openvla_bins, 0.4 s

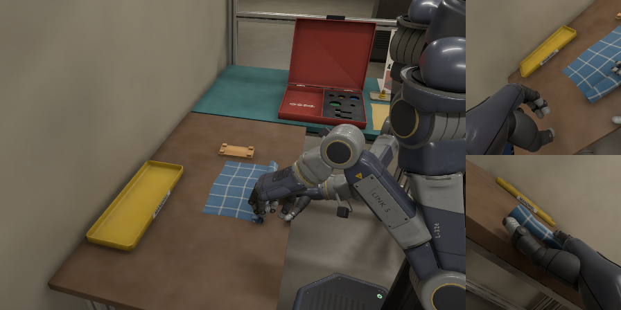R 150 161 986, -47 64 60, -84 -54 -8, 75, tips 110 55 61, 26 141 99, 4 148 107, -17 142 101, -39 123 84. L 89 127 731, 0 82 57, 96 17 -24, 23, tips 15 -28 125, 24 -65 125, 7 -66 125, -10 -40 66, -22 -39 59. Base. Camera 1508, 0 -82 -57

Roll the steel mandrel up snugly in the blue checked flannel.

84 124 140 128 128 128 211 130 124 127 128 129 127 128 128 128 129 129 127 128 127 129 128 128 128 128 128 128 62 128 128 128 128 128 128 128 128 128 128 128 128 128 128 128 128 128 128
